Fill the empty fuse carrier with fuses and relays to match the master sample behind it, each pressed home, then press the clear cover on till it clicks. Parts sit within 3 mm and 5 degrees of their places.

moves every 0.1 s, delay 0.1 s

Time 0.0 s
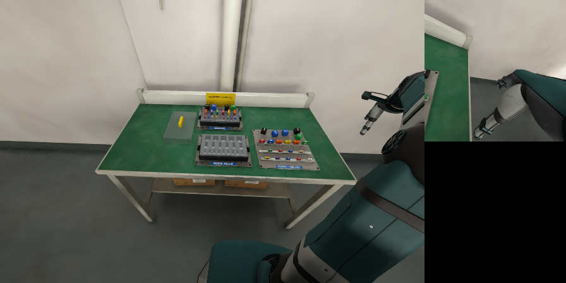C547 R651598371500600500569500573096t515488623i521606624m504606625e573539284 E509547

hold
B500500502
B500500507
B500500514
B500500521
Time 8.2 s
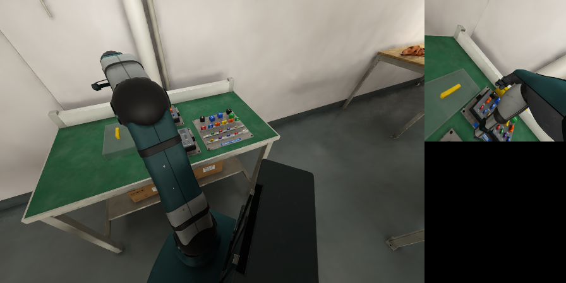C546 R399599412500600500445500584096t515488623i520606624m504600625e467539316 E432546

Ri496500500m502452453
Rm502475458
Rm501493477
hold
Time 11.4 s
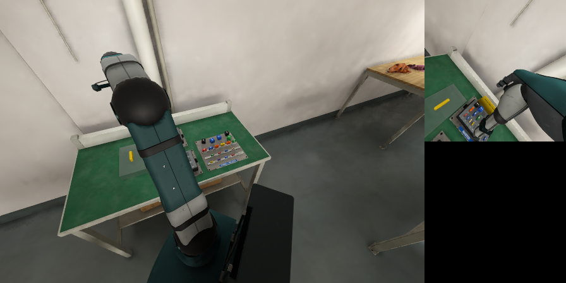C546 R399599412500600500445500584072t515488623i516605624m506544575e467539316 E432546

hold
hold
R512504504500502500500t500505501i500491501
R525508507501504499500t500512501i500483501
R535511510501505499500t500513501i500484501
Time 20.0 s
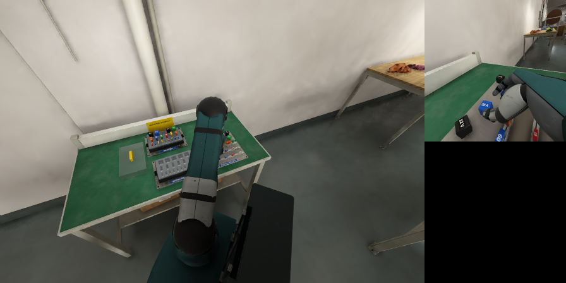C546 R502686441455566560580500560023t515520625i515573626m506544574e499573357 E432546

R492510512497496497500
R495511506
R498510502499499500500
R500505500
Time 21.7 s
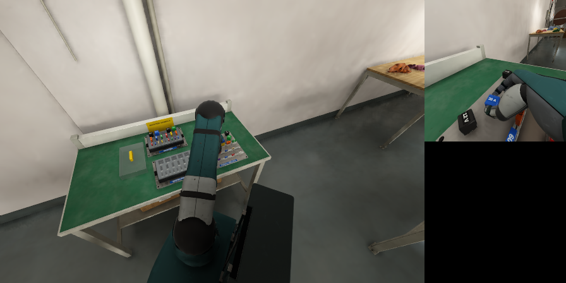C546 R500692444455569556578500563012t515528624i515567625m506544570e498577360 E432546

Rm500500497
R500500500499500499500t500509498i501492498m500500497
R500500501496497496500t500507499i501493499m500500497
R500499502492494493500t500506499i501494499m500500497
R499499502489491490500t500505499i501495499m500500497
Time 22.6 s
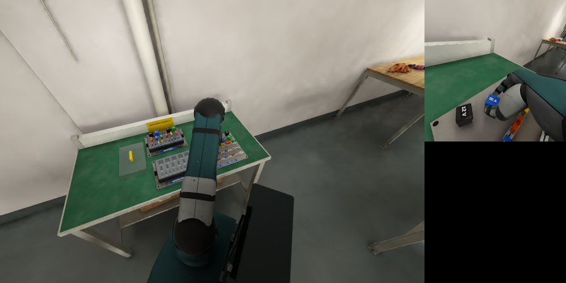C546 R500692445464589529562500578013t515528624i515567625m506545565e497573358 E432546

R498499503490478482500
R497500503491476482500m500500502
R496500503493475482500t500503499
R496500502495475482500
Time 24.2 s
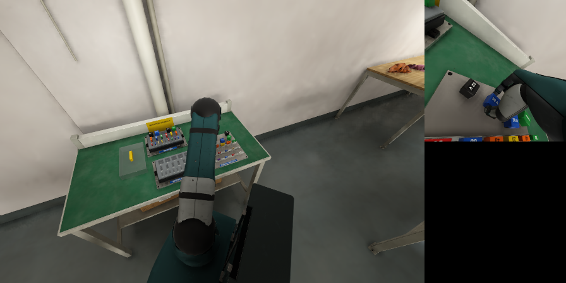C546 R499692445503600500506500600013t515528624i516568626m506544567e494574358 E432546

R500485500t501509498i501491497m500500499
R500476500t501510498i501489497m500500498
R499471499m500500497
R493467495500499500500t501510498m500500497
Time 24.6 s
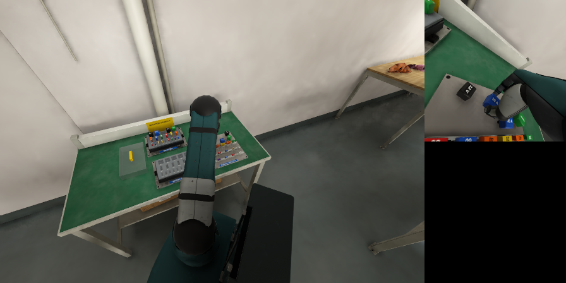C546 R499684445503600500506500600012t515528624i516567625m506544566e494567354 E432546

R485468490500497500500
R474474483500495500500m500501498
R465482477500494500500
R460490473499493500500
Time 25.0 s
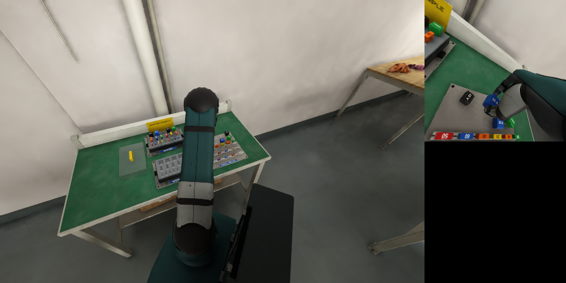C546 R491672439503600500500500600012t515528624i515567625m506545563e489557346 E432546

R458497472499492500500
R457500472500492500500
R456500472499492500500
R456500472499491500500
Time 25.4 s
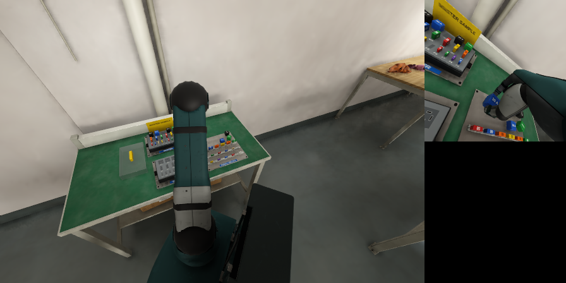C546 R473671427503600501488500599012t515528624i515567625m506545563e482551340 E432546

R456500471500491500500
R456500471500490500500
R456500471499490500500
R456500472499490500500
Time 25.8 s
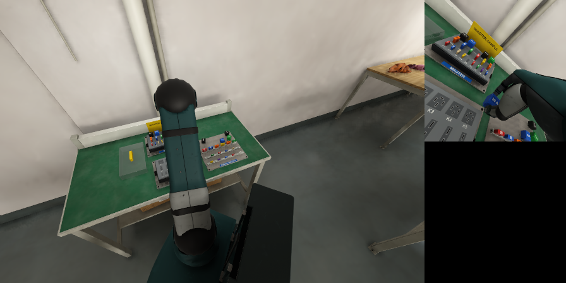C546 R454671415503600501473500596012t515528624i515567625m506545563e475547334 E432546

R457501472499490500500
R461501474500491501500
R466503478500492501500
R476512484499494500500
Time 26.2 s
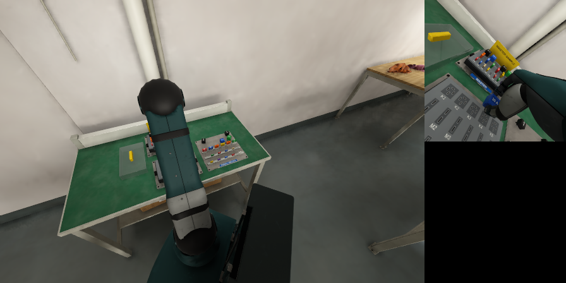C546 R438671403503600501460500592012t515528624i515567625m506545563e469546331 E432546

R486519491
R492518496500499501500
R496513498
R498507498500499500500
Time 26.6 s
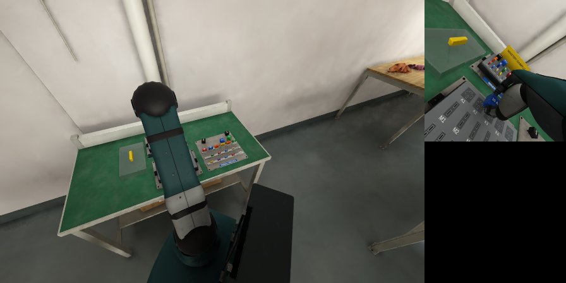C546 R432678400503600501456500590012t515528624i515567625m506545563e465550334 E432546

hold
hold
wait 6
R499501499
R498502498500500501500
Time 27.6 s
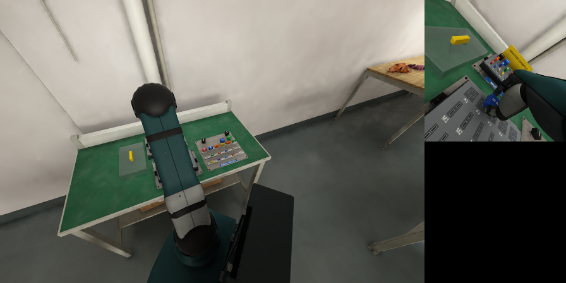C546 R432679399503600501455500589012t515528624i515567625m506545563e465550334 E432546

R498502498
R499502498
R499502499
R500503500
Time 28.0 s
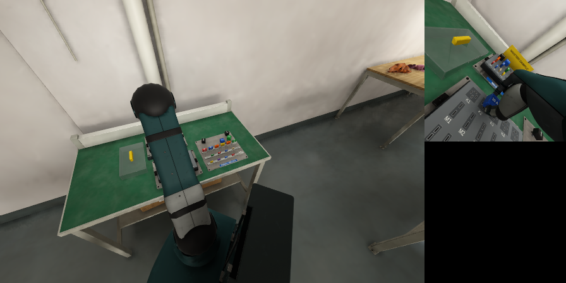C546 R431680399502600501455500590012t515528624i515567625m506545563e464551335 E432546

R500503500
R500503500
R500502500
R500502500
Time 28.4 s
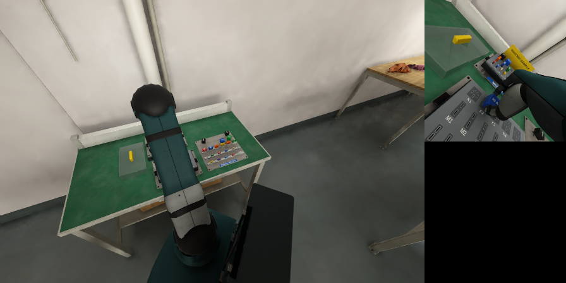C546 R431681399502600501455500590012t515528624i515567625m506545563e464551336 E432546

R500503500
R500503500
hold
hold
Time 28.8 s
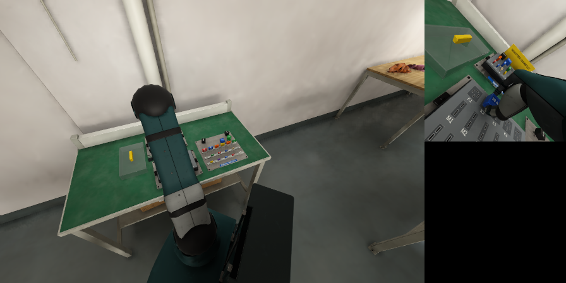C546 R431682399502600501455500590012t515528624i515567625m506545563e464552336 E432546

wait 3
R500504500t502520494i503481495m500500501
R500506499t503532487i505470488
R501507499t504537483i506465484
R501508500t504537483i506464483
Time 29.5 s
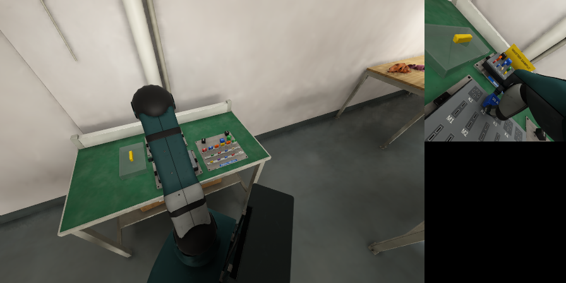C546 R431683399502600501455500590011t515530624i515566625m506545564e463552337 E432546

R500509500m500500499
R500510499
R501512500
R501513500
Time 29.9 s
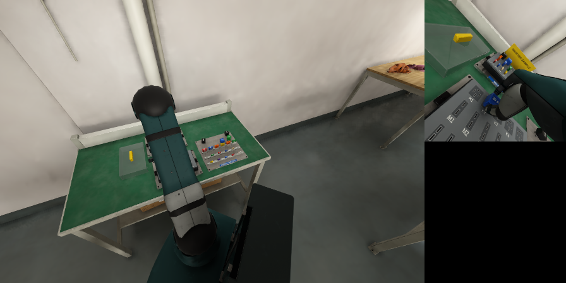C546 R431684399502600501456499590010t515530624i516566625m506545563e463553338 E432546

hold
hold
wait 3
R500504500t502519494i503481494
R500500500t499500500i500499500
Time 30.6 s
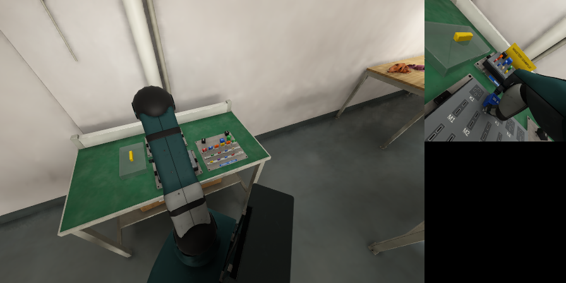C546 R431684399502600501456500590010t516530624i516566625m506545563e463553338 E432546

R500500500t500498500i500502500
R500500500t500496500i500504500
Rt500493500i500506500m500499503
Rt500493500i500506500m500499507
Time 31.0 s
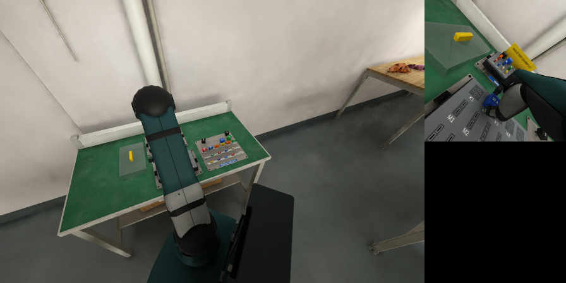C546 R431684399502600501455500590017t516526624i516570625m506545563e463553337 E432546

R500498500t500496500i500502500m500498507
R500496500m500499507
R500493500m500500505
R500491500
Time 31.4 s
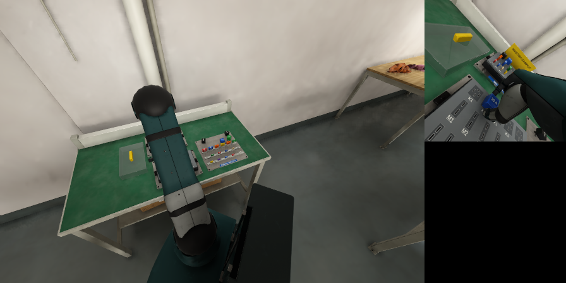C546 R431682399502600501455500590021t515522624i516573625m506543572e464552336 E432546

R500493500m500501502
hold
hold
Rm500500501
R501499501500501501500
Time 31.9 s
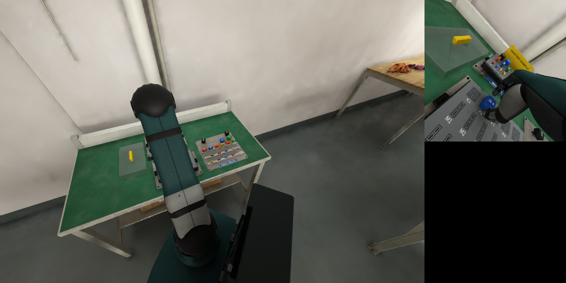C546 R431681399502600501455500590022t515522624i516573625m506544574e464551335 E432546

R507492506500503501500
R515485512500504500500t500499500i500501500
R526488521500507500500
R535495530500510500500
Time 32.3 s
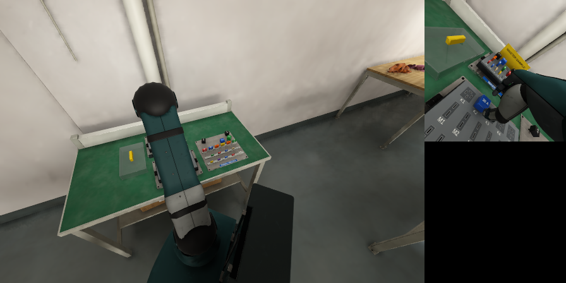C546 R435676403501600501460500592022t515521624i516573625m506544574e468549335 E432546

R540500534500511500500
R541500534500511500500i499500500
R541500533500511500500
R542500534500510500500
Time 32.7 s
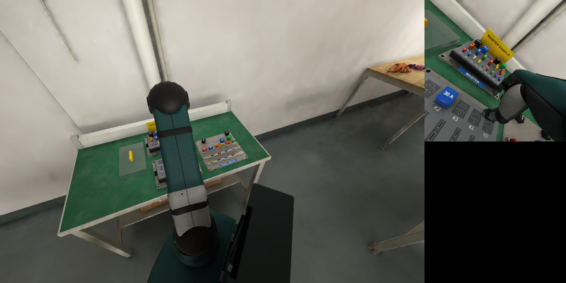C546 R452676417501600500476500597023t515521624i515574625m506544574e475552340 E432546

R542500535501510500500
R542500534501510501500
R542500533501509500500
R540502532500508500500
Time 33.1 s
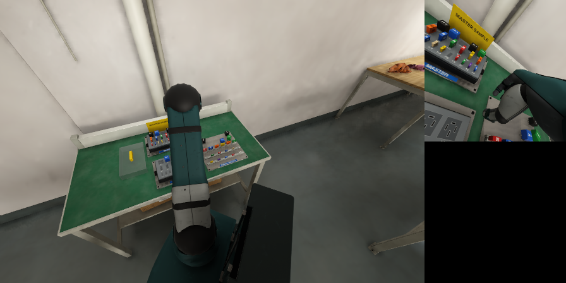C546 R470676432500600500491500600023t515521624i515574625m507544574e483558347 E432546

R534509527500507500500
R526516520501505500500
R517517512501503500500
R509515506
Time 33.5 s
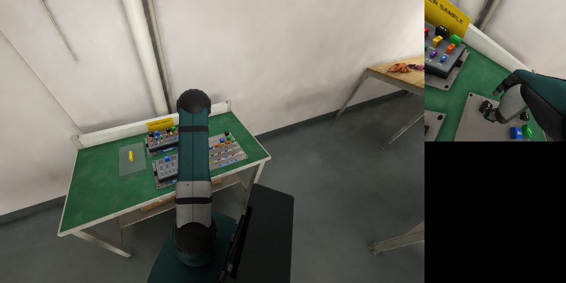C546 R482681442499600500500500600023t515521624i515574625m507544574e487565353 E432546

R504509502
hold
hold
hold
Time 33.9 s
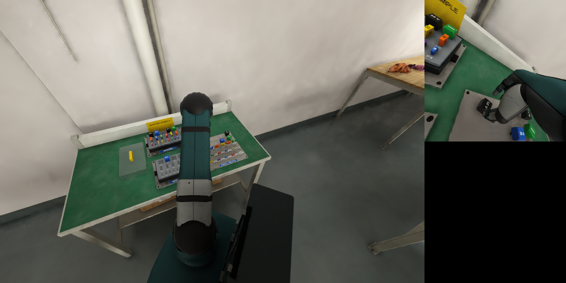C546 R484684444499600500501500600023t515521624i515574625m507544574e488567354 E432546

hold
hold
hold
R501506500
R501512501
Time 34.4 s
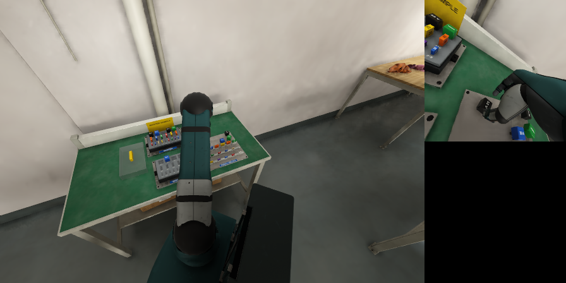C546 R484685444500600500501500600023t515521624i515574625m507544574e488568355 E432546

R501513501500499499500
R501511501
R501509500500500500500
R500507500
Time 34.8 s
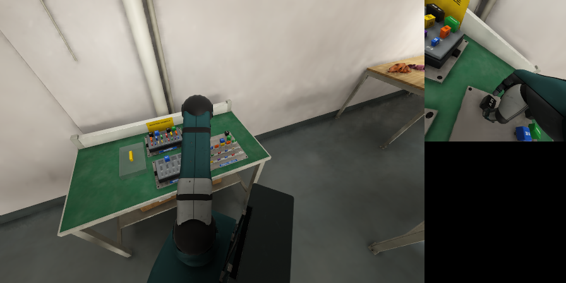C546 R485690444500600500500500600023t515521624i515574625m507544574e488571357 E432546

R500504500
hold
hold
Rt500504500i500495500
hold
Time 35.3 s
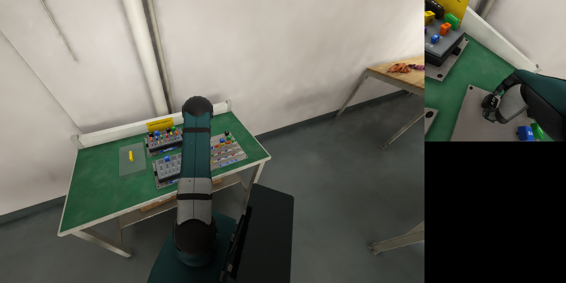C546 R485691444500600500500500600022t515521624i515573625m507544574e488572357 E432546

Rt500504500i500495500
Rt500503500i500494500
Rt500503500i500495500
Rt499503500i500494500
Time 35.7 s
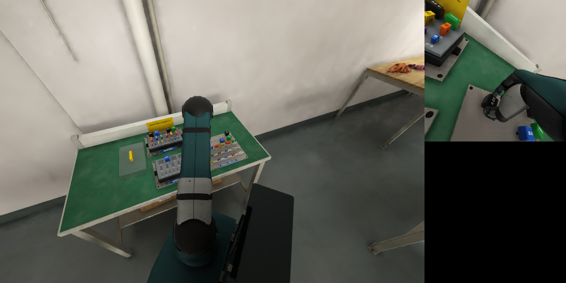C546 R485691444500600500500500600015t516525624i515567626m507544574e488572357 E432546

Rt499500500i500498499
Rt500504499i501494498m500500499
Rt501508498i501491497m500500497
Rt501511498i501490498
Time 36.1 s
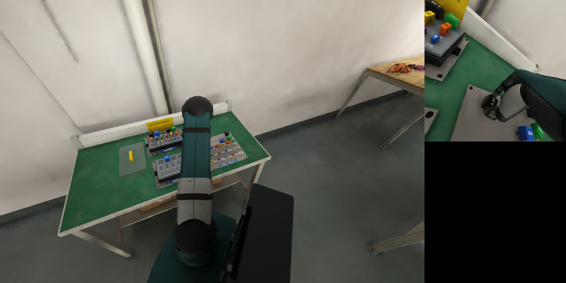C546 R485691444500600500500500600014t515525624i515564625m507544573e488572357 E432546

Rm500500497
Rt501511498m500500497
Ri502490497m500500497
Rm500500497
